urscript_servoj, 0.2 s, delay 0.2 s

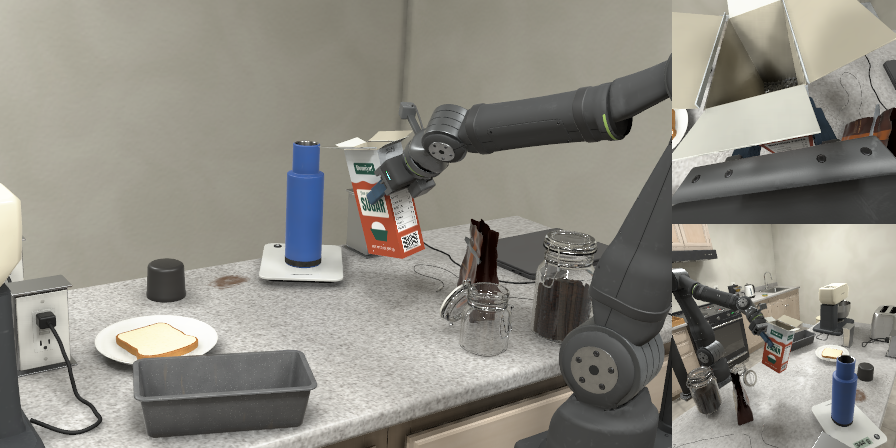R joints 72 -7 112 -39 31 37, 94 -456 1162, -9 -79 -61, -98 -4 19, 51. Camera 1027 781 1566, -53 -80 -29, -84 55 4
servoj([1.2494, -0.1239, 1.9617, -0.6889, 0.5470, 0.6407])
rq_move(136)

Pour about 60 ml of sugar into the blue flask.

servoj([1.4395, -0.0645, 1.8666, -0.2326, 0.4775, -0.0236])
rq_move(154)
